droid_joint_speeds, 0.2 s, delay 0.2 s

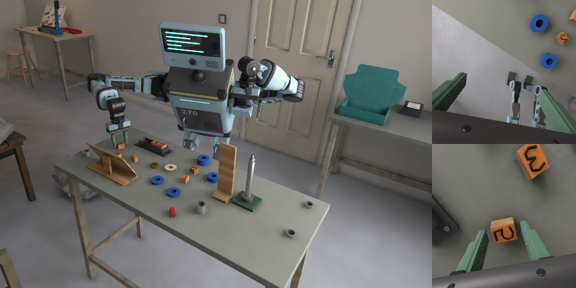R joints 139 66 -104 120 -85 87 1, 449 -319 28, 0 0 -100, 78 -62 0, 50. L joints 162 53 -90 100 119 -115 52, 447 302 287, 0 1 -100, 0 -100 -1, 110. Torso joints 284. Base. Camera 1761 461 858, -85 -18 -49, -23 97 5

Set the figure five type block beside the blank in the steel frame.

[-0.01, 0.00, 0.00, 0.00, -0.01, -0.01, 0.00, 0.80, 0.00, 0.00, 0.00, 0.00, 0.00, 0.00, 0.00, 0.00, 0.000, 0.000, 0.000, 0.00]
